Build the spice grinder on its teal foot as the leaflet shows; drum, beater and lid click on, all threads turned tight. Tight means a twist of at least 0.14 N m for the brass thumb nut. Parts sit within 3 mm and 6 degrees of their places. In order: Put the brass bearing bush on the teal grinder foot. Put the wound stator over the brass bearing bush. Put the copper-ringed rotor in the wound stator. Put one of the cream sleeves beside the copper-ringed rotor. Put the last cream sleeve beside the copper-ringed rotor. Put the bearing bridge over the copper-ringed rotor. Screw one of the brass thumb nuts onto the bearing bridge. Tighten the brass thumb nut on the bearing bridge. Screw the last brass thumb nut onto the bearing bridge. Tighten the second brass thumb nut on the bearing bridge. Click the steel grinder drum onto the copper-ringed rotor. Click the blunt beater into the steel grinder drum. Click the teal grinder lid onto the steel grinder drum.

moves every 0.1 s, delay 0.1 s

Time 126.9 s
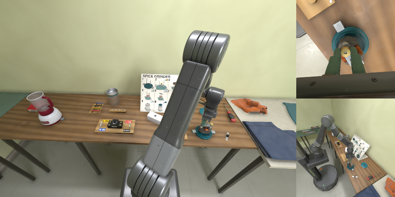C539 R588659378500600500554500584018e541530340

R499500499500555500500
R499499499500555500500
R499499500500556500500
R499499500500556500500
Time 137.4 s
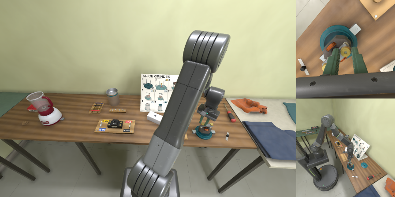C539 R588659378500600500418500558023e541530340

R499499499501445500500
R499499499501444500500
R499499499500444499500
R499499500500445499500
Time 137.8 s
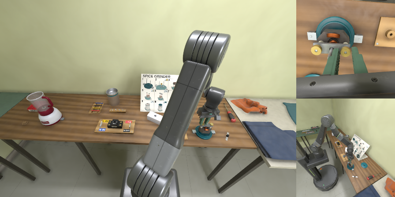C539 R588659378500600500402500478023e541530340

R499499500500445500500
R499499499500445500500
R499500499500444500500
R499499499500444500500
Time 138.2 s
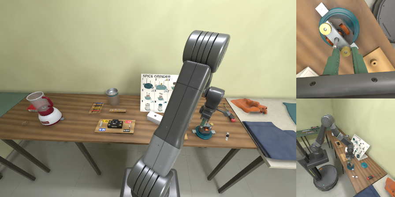C539 R588659378500600500451500413023e541530340

R499499499500445500500
R499499499501449500500
R499499499501468500500
R499499499500488500500
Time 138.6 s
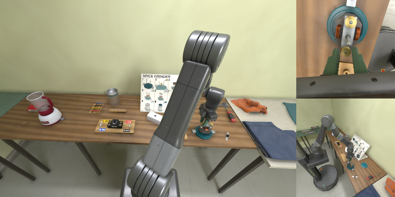C539 R588659378500600500525500403023e541530340

hold
R499499499500500499488
R499499499
hold
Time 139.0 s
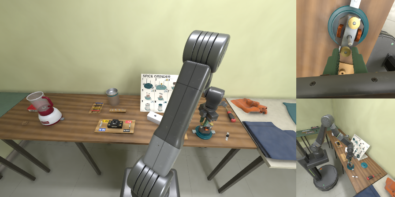C539 R588659378500600500530500405022e541530340

hold
R499499499500504500500
R499499499500523500493
R499499499500543500500
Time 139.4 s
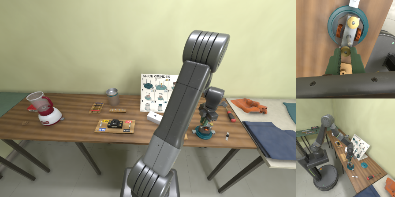C539 R588659378500600500523500403018e541530340

R499499499500553500500
R499499499500555500500
R499499499500554500500
R499499499500554500500
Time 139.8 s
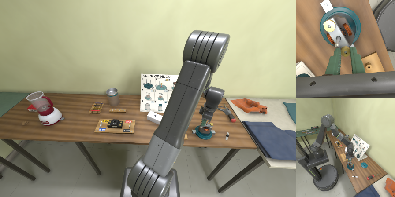C539 R588659378500600500448500415018e541530340

R499499499500555500500
R499499499500555500500
R499499499500554500500
R499499499500554500500
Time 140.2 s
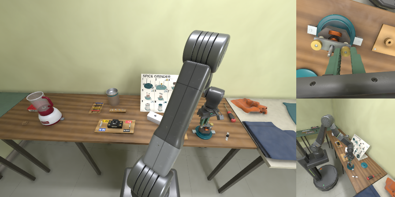C539 R588659378500600500402500480018e541530340

R499499499500555500500
R499499499500555500500
R499499499500555500500
R499499499500554500500
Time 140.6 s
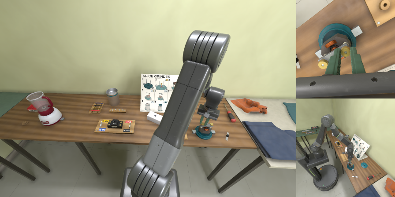C539 R588659378500600500419500559018e541530340

R499499499500554500500
R499499499500555500500
R499499499500555500500
R499499499500554500500
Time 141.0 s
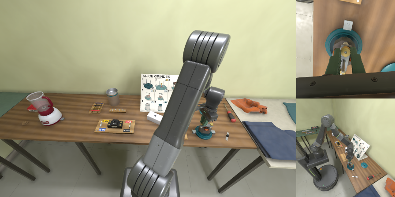C539 R588659378500600500488500599018e541530340

R499499499500554500500
R499499499500555500500
R499499499500555500500
R499499499500555500500
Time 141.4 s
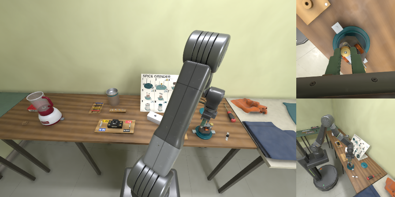C539 R588659378500600500564500577018e541530340

R499499499500555500500
R499499500500555500500
R499500500500556500500
R499500499500552500500
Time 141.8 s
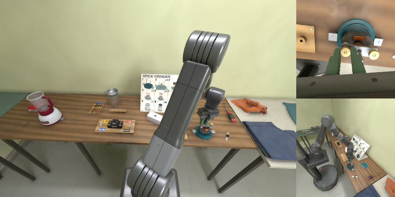C539 R588659378500600500600500506019e541530340

R499499499500533500500
hold
R499499499500502500500
hold
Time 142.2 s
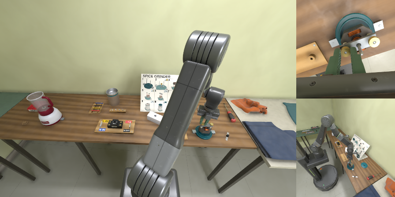C539 R588659378500600500594500467018e541530340

R499499499500500500510
R499499499500500500505
hold
hold
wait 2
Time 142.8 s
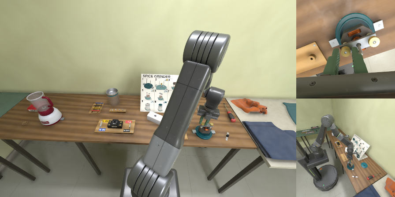C539 R588659378500600500594500467023e541530340

hold
R499496499
R499491499
R499486499
R497481500500499500540
R489477504500497500540
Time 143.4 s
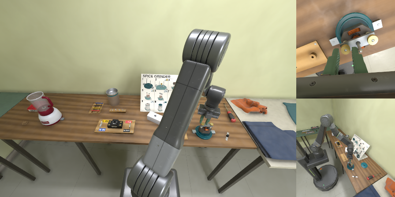C539 R588656378500600500594500467023e540529338

R479476509500495499540
R467481515500491499540
R458487519500488500540
R454490521500487501539
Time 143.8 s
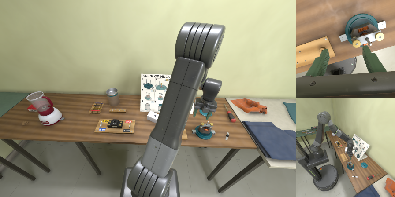C539 R580646382500600500597500475071e532524335

R453490522500487501500
R453490522500486500500
R453490522500486500500
R454490521500487500500
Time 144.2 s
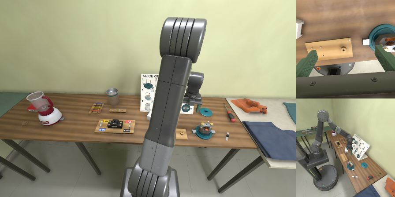C539 R560642392500600500600500495110e521521335

R454490521501487501500
R454490521501487501500
R454490522500487500500
R454490521500487500500
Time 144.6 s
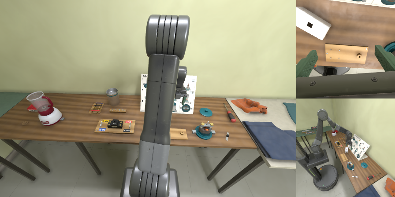C539 R540638401500600500599500515110e512520336

R454490521500487501500
R454490521500487501500
R454490522501487501500
R454490521501487500500
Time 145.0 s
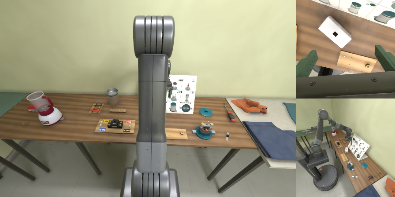C539 R520634411500600500594500534110e503521338

R454490521500487500500
R454490521500486501500
R455490521500486501500
R455490521500487500500
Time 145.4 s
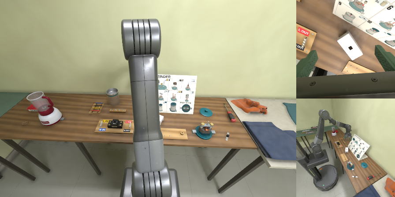C539 R500630421500600500585500553110e495523342

R454491522500487500500
R454494522500487501500
R455499521501487501500
R456506521501487501500
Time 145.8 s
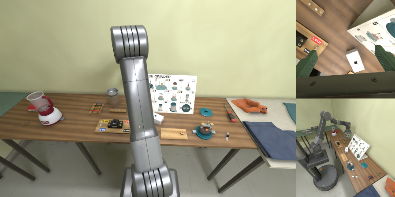C539 R480627430500600499572500569110e486528347

R456513521500487500500
R456516521500487500500
R457516520500487501500
R457516520501488501500
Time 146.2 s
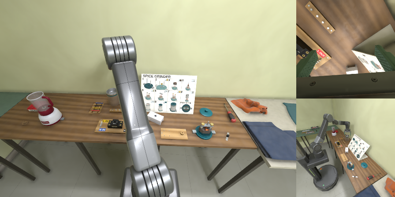C539 R460631440501600499557500582110e476538356

R457516520501489500500
R458516520500492500500
R460515519500495501500
R467513516
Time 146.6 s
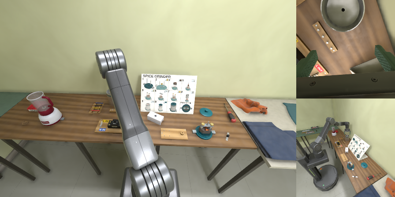C539 R441639449501600499543500590110e465552364

R474512512
R485511507
R493511502
R499506500
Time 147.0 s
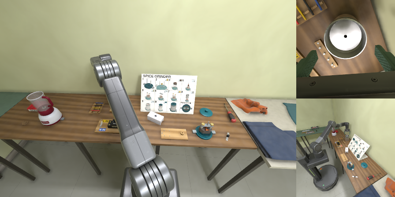C540 R429645455500600499542501591110e458564369

hold
hold
hold
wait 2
R503498499
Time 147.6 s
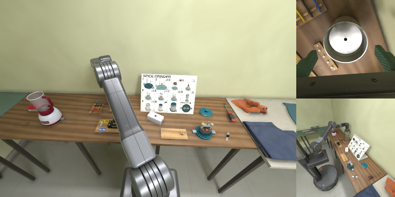C539 R428647455500600500542500591110e457565370

hold
hold
hold
R497506500
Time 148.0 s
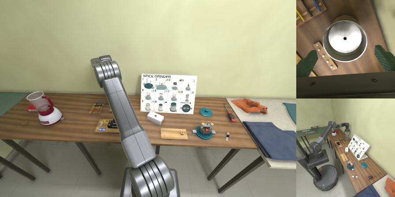C539 R429646455500600500542501591110e458565370

R494513501501500500500
R496523501
R500528500
R502531499
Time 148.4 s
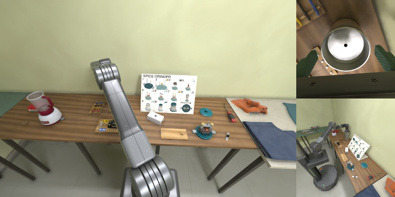C539 R427654456500600500542500591110e456568371

R501531499
R501529499
R501527499
R501520499
